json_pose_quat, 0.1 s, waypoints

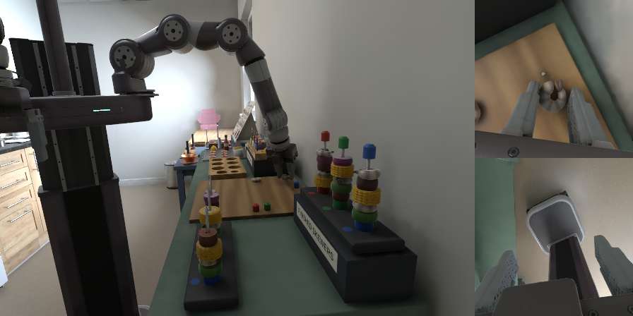R 310 -113 231, 0 0 -100, -26 -97 0, 94. L 290 613 43, -15 37 -92, 93 38 0, 35. Base. Camera 921 -23 317, -81 55 -23, 57 82 -4
{"right": {"position": [0.310, -0.113, 0.231], "rotation": [0.001, 0.992, -0.130, 0.000], "gripper": 0.094}, "left": {"position": [0.290, 0.613, 0.043], "rotation": [0.169, -0.546, -0.813, -0.113], "gripper": 0.035}, "base": [0.000, 0.000, 0.000]}

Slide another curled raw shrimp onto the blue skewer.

{"right": {"position": [0.309, -0.114, 0.231], "rotation": [-0.001, 0.992, -0.128, 0.001]}, "left": {"position": [0.338, 0.528, 0.096], "rotation": [0.160, -0.591, -0.781, -0.118], "gripper": 0.032}, "base": [0.000, 0.000, 0.001]}
